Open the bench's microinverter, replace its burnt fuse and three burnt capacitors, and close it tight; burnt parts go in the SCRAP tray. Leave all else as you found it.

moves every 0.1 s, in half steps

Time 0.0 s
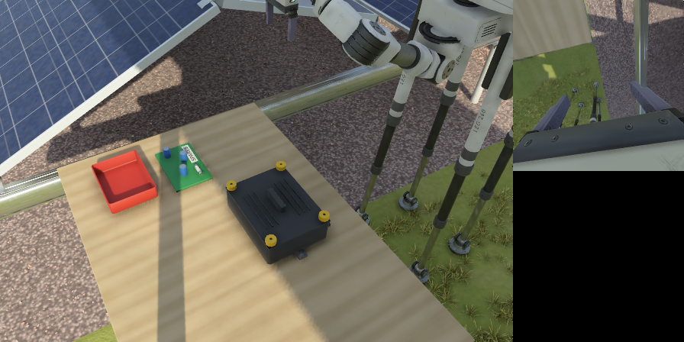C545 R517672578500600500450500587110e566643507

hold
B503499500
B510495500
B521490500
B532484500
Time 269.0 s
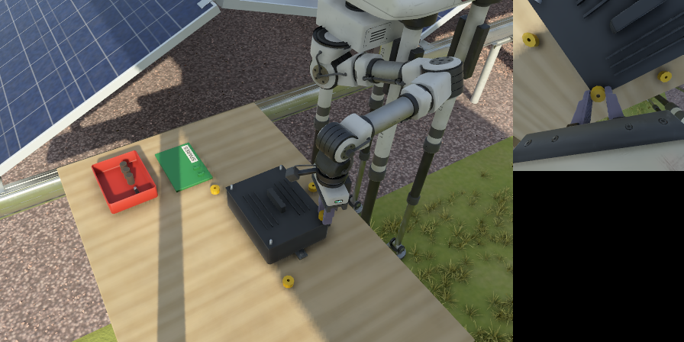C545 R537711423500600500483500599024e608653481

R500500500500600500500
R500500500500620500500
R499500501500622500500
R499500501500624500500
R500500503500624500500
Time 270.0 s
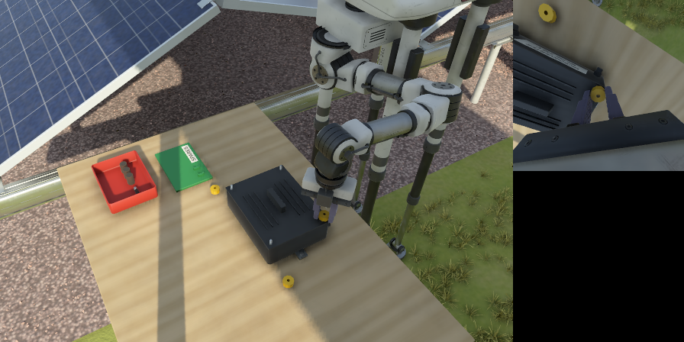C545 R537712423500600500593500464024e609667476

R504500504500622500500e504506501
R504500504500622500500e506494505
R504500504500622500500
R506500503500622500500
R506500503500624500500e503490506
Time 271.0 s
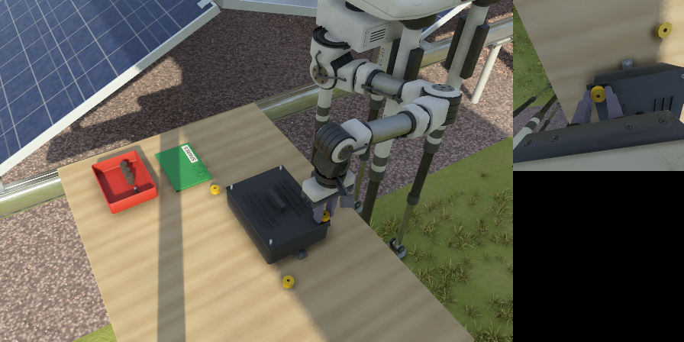C545 R536712424500600500414500449024e609669476

R504500498499622501500e503498503
R503500497500622500500
R503500497499614501510
R503500497499572501508
R503498497500528500500
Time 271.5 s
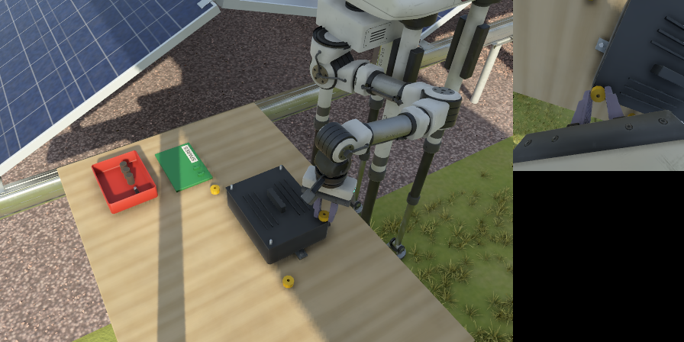C545 R537712424500600500410500544024e610671476

hold
R500500497
hold
hold
hold
R501500501500450500500
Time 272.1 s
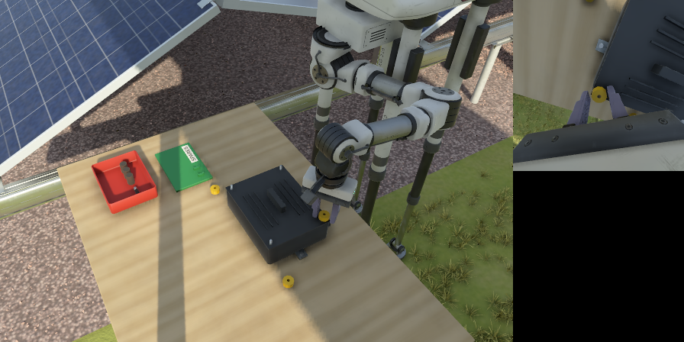C545 R537712423500600500410500545032e609671476

R501500501500400500500
R500500500500378500500
R499500501499378501500
R500500500500378500500
R500500500500378500500
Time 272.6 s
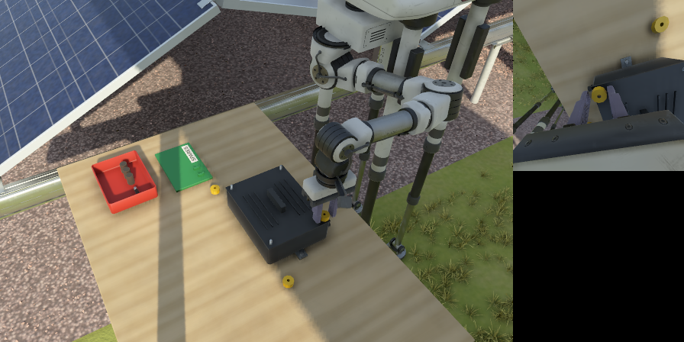C545 R537712424500600500415500447032e610666477

R500500500500376500500
R500500500499376501500
R500500500499378501500
R500500500501378501500
R500500500501378501500
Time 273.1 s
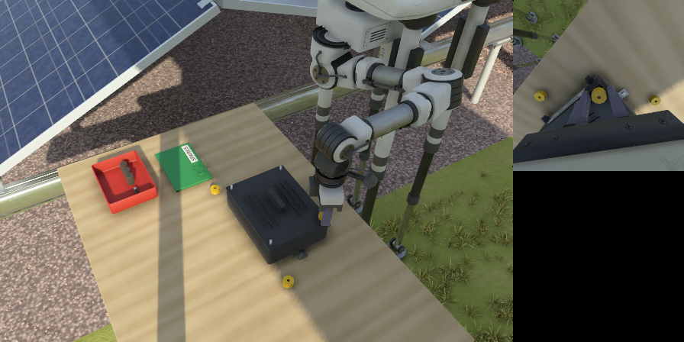C545 R537712423500600500499500400032e609659479

R500500500500378500500
R500500500500378500500e497488503
R500498500500376500500e500500500
R500500500500376500500
R500500500500378500500e500500500
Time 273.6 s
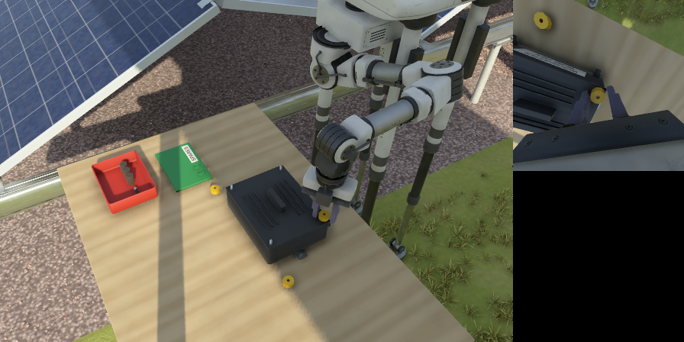C545 R537712423500600500590500456032e608654480

R500500500500378500500e500500500
R500500500500378500500e503512497
R500500500500378500500e501504499
R500500500500376500500e500498500
R500500500500376500500e500500500
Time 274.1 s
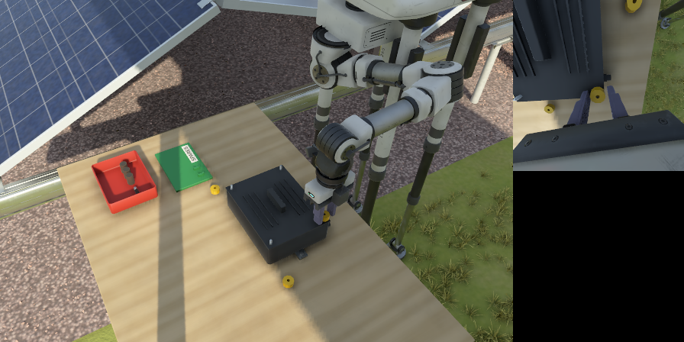C545 R537712423500600500571500570032e609655480

R500500500500386500483
R500500500500428500500e499494501
R500498500500472500500
hold
hold
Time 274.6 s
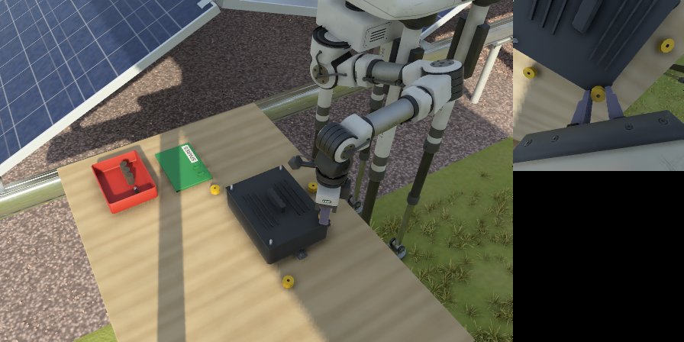C545 R537711423500600499524501597025e609654480

hold
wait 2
R501502501501548499500
R501502501501596499500
R500500503501616499500
R500500503500618500500
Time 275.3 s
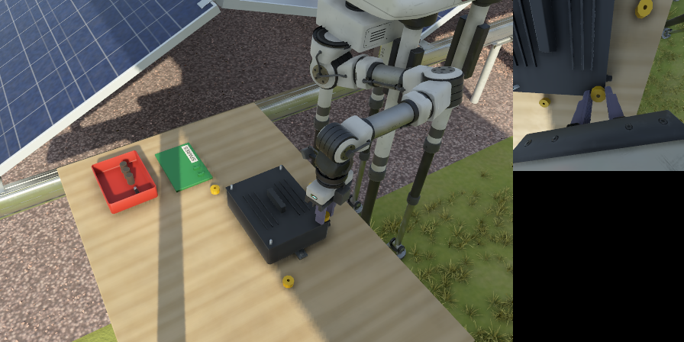C545 R537712423499600500570501571024e609658479

R500500503500618500500
R500500503499618499500
R503500503499618499500
R503500503499620499500
R503500503499620499500
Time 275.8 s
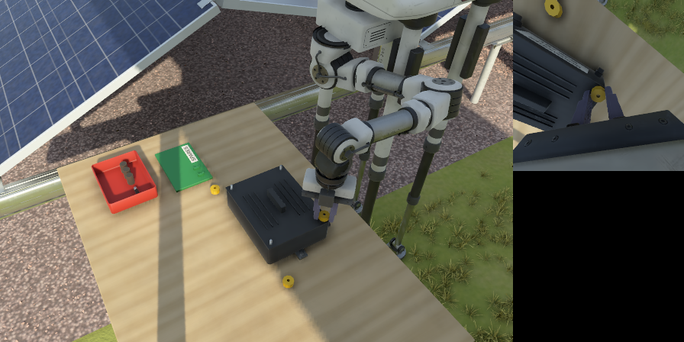C545 R537712423499600500593501463024e610665477

R503500503499618499500
R503500503499618499500
R503500503499618499500e503510500
R504500501499618499500e500492503
R504500501499620499500
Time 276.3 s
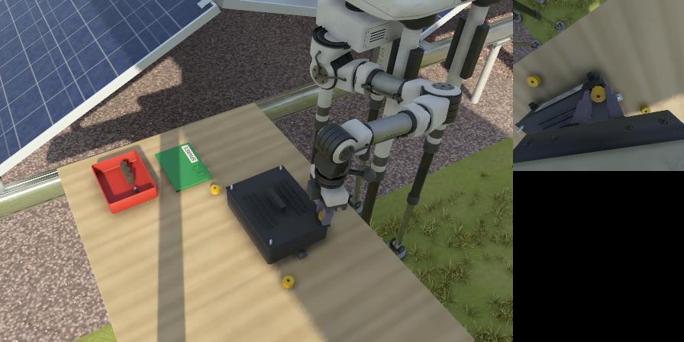C545 R536712423499600501524501403024e609668476

R504500501499620499500
R504500501497618500500e501498501
R504500501497618500500e503486506
R506500500497618500500
R504500498499618501500
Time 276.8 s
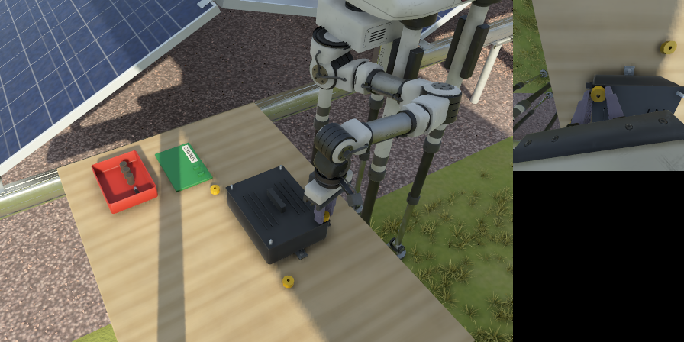C545 R537712424500600501420501440024e609668476

R504500498499620501500e501500501
R504500498499622501500e504488507
R504500498499616501500
R503500500500576500500
R501500501500534500500
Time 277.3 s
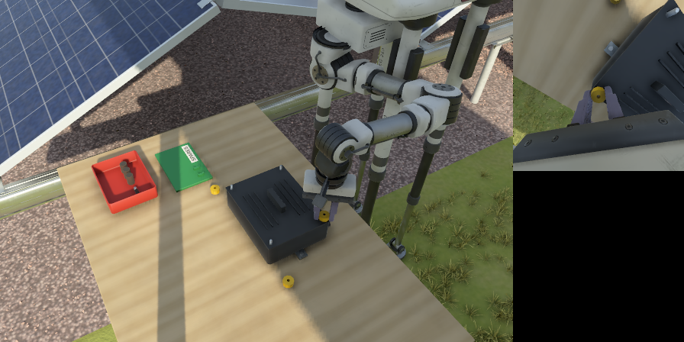C545 R537712423499600500401499516024e610668476

hold
R503500500
R503500500500508500500
R503500500499530499500
R503500500499550499500
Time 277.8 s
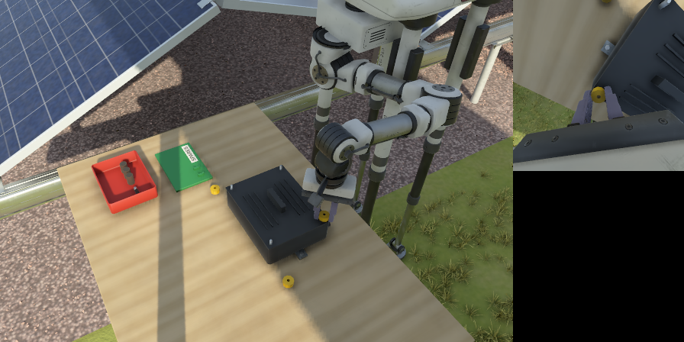C545 R537712423500600499405500531023e610669476

R501500501500542500500
R503500503501522499490
hold
hold
hold
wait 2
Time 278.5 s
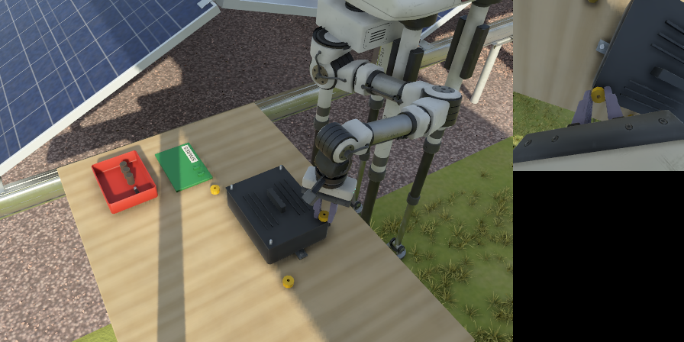C545 R537712423500600500409500541023e610670476

R501500501501508499510
R501500501501506499509
hold
hold
hold
R501500501500504500500
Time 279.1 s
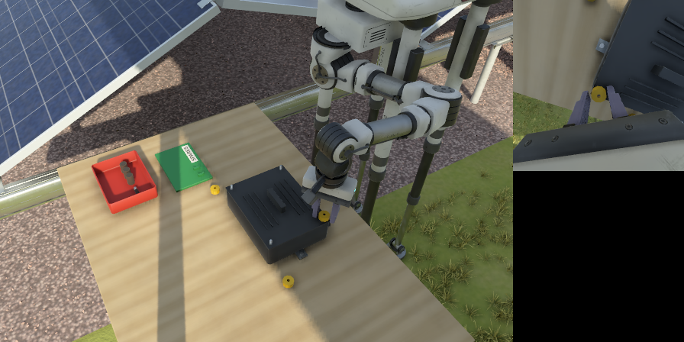C545 R537712423500600500410500543032e610670476

hold
hold
hold
R500484500500498500500
R500468497500490500500
R493464487500456500500
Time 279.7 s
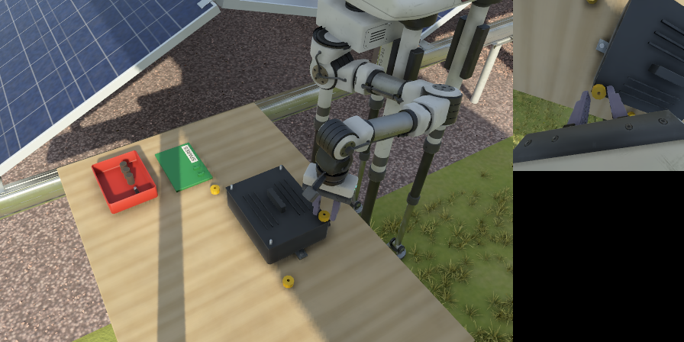C545 R537710423500600500409500542032e609668476

R484470476500422500500
R473478461500398500500
R467486450500388500500
R463492443500384500500
R460496440500384500500
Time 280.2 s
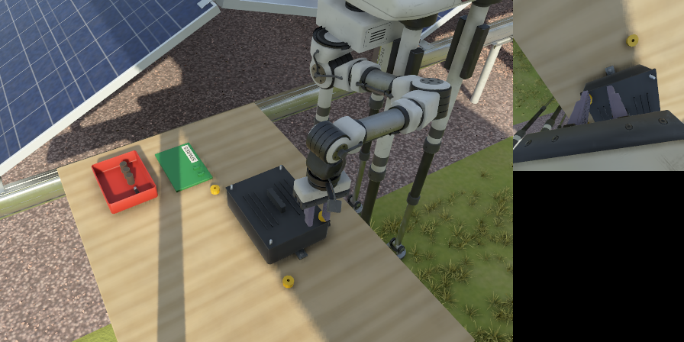C545 R531703414500600500407500464032e598661471

R458498439499386501500
R458502439499386501500
R461506442499384501500
R464512447500384500500
R472520454499384499500
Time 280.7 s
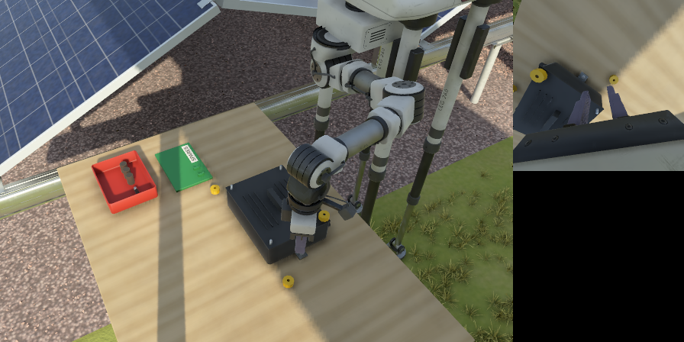C545 R519704398500600501496501400032e581658464

R475528460499384499500
R479538470499384501500
R484548476499386501500
R491552486500394500500
R496552493500406500500
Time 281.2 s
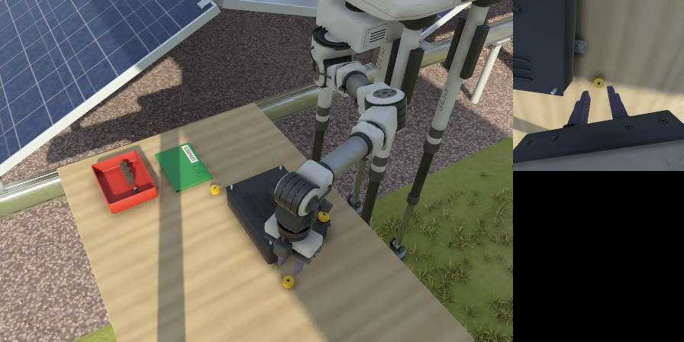C545 R514715390500600500583500445032e572662461

R498542496500430500500
R500528500500456500500
R500512500500478500500
hold
hold
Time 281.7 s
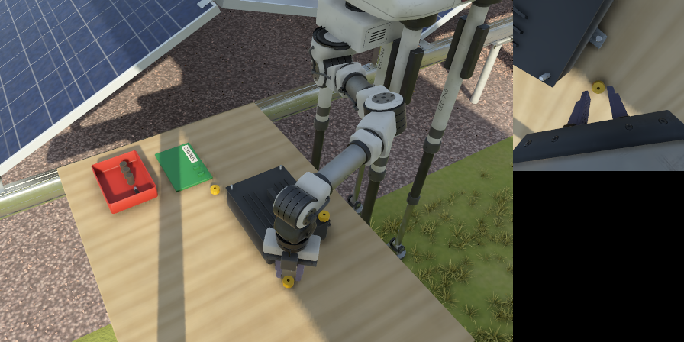C545 R514721390500600500598500480032e572664460

R500500500
hold
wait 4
R500510500500494500500
R500518500500490500500
R500526500500492500500
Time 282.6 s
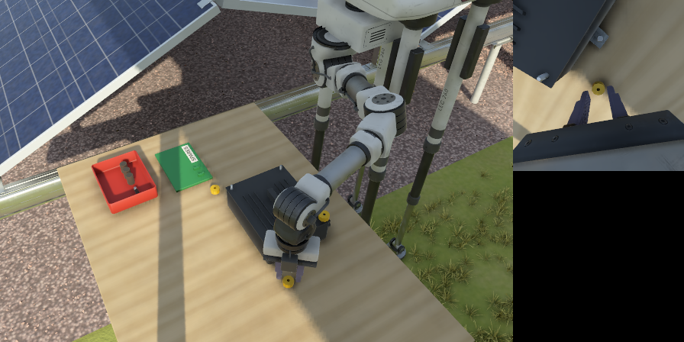C545 R514723390500600500599500483032e572664460

R500528500500496500500
R500526500500498500500
R500520500
R500510500
hold
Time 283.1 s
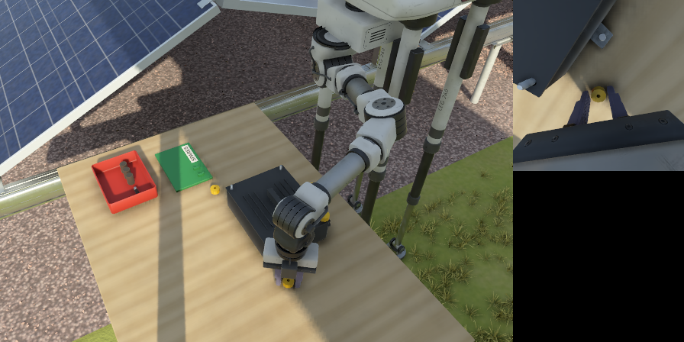C545 R514729390500600500599500485032e573667459

hold
R500500500500500500483
hold
hold
hold
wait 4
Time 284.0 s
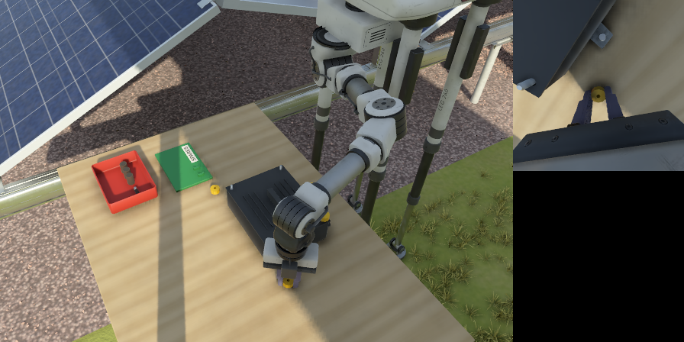C545 R514729390500600500599500485023e573667459

R500482500
R500460500500492500500
R500442500500462500500
R500436503500430500500
R497430506500404500500
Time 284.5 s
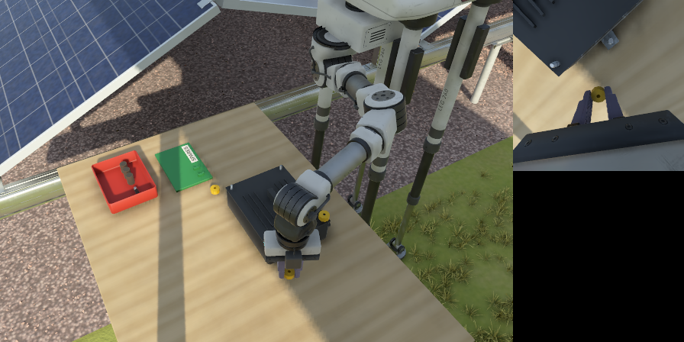C545 R514718390500600500599500511023e572661461

R493426510500390500500
R489428517500384500500
R484438526500382500500e496462513
R476458543501382499500e505470513
R468476555503384500500e510470515
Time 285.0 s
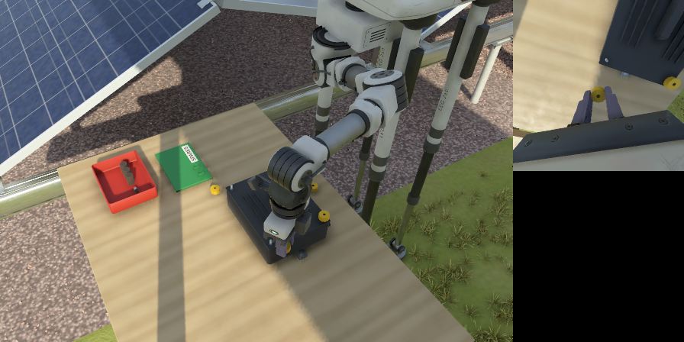C545 R511701396500600499540500592023e571650464

R466492556501398501500e514488508
R472502548500418500500e516512498
R483510530500444500500e515520495
R492510512501466501500
R499508504501484501500
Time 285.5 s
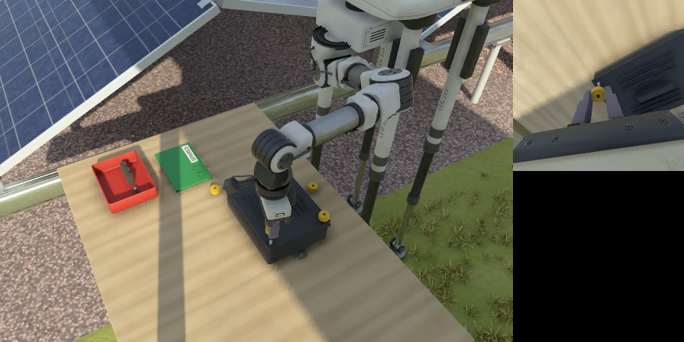C545 R505701406500600500476500597023e574651465

R500504500500494500500
hold
hold
hold
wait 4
R500516500
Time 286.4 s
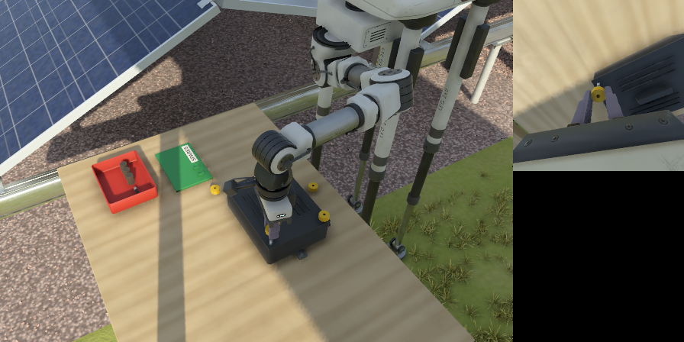C545 R505702406500600500474500596023e574651465

R500530500
R500536500
R500532500
R499526501
R500520500
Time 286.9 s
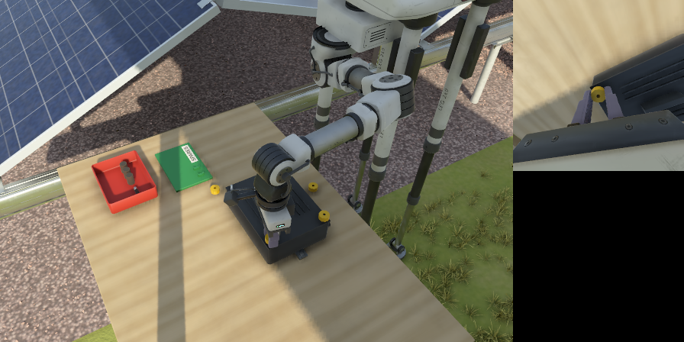C545 R505710406500600500474500596023e575654464

R500510500500498500500
hold
hold
R500506500500550500500
R500506500500600500500
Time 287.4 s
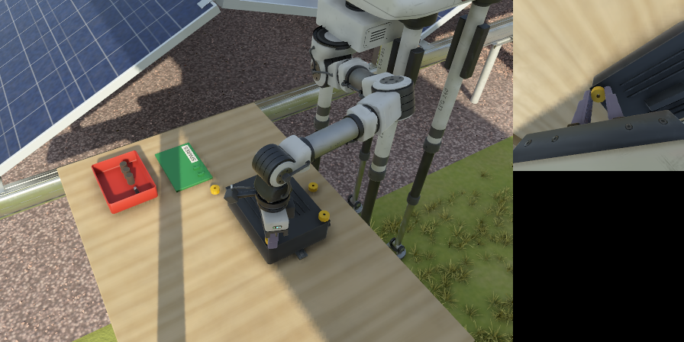C545 R505711406500600499496500600023e576655464

R500506500500622500500
R499506501500624500500
R499506501500624500500
R499506501500624500500
R499506501500624500500
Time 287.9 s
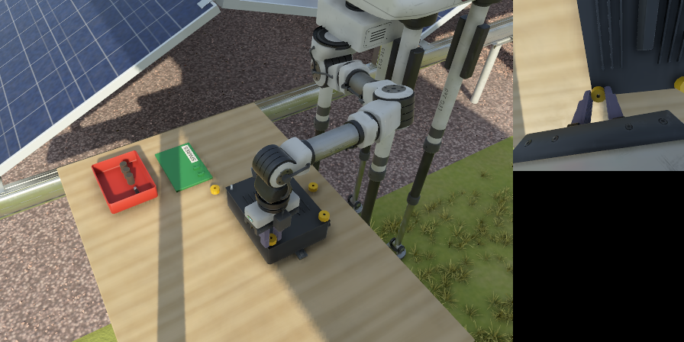C545 R505711406500600500588500548023e576660462

R499506501499624499500
R499506501500624500500
R499506501500626500500
R500506500500626500500
R500506500500624500500
